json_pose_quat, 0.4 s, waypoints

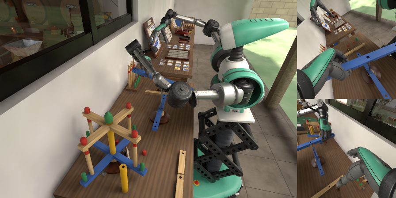R 499 -256 419, -20 36 -91, 79 61 7, 96, tips 15 -12 123, 21 106 124, 4 106 125, -13 107 122, -28 104 102. L 505 60 323, -21 -1 -98, 4 100 -2, 24, tips 15 -29 123, 21 -69 125, 4 -69 125, -12 -69 122, -27 -67 109. Base. Camera 317 978 774, 17 -81 -56, -98 -22 2
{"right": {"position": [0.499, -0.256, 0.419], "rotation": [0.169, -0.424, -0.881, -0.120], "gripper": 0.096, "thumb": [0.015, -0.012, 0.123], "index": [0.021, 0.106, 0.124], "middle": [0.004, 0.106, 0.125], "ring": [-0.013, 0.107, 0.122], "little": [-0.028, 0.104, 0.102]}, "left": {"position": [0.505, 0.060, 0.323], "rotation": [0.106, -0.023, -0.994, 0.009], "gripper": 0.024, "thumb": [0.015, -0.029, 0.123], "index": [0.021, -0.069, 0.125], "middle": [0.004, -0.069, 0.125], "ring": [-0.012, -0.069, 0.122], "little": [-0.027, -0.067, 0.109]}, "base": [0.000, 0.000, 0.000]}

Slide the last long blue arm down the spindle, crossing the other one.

{"right": {"position": [0.499, -0.256, 0.418]}, "left": {"position": [0.508, 0.060, 0.323], "rotation": [0.156, -0.020, -0.988, 0.009], "gripper": 0.010, "thumb": [0.015, -0.055, 0.113], "index": [0.020, -0.054, 0.121], "middle": [0.004, -0.062, 0.122], "ring": [-0.013, -0.067, 0.121]}, "base": [0.000, 0.000, -0.001]}
